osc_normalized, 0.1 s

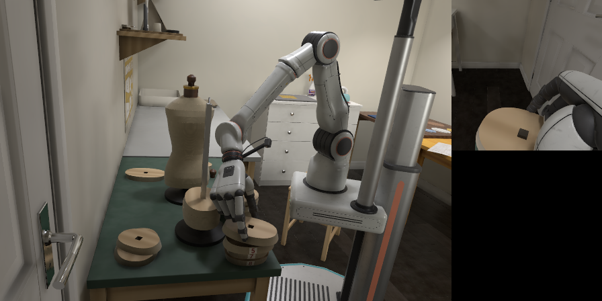R 301 418 102, -41 12 -90, 14 99 6, 66, tips 22 7 177, 21 126 178, 9 63 90, -14 59 80, -31 59 73. Base. Camera 232 1267 608, 17 -93 -32, -97 -21 8

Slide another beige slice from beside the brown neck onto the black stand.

[0.006, -0.021, 0.137, 0.002, -0.003, -0.056, 0.24, 0.000, 0.000, 0.000, 0.000, 0.000, 0.000, 0.000, 0.000, 0.000, 0.000, 0.000, 0.000, 0.000, 0.000, 0.000, 0.000, 0.000, 0.000]
